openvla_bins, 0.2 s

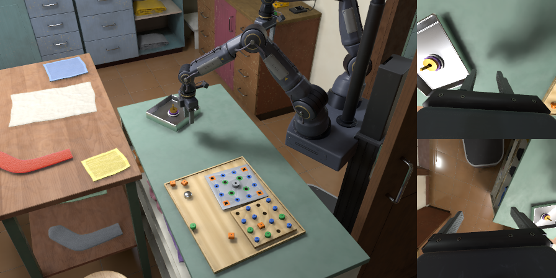R 259 -450 1877, 1 77 64, -67 47 -57, 110. L -87 -95 1793, 0 77 64, 44 57 -69, 46. Base. Camera 1157, -1 -77 -64

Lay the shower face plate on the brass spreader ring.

128 128 128 128 128 128 255 146 149 103 128 128 128 106 128 128 128
